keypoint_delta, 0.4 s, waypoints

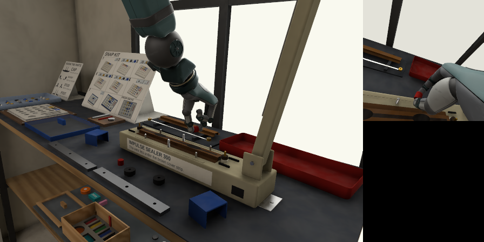R 43 203 637, -10 97 23, 91 -1 42, 3, tips 15 34 124, 16 60 125, 6 44 68. Base. Camera 310, 1 28 96, 100 -3 0

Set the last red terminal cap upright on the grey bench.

R354513471489467574482466568t501505499i501495499m500500500 B500500500
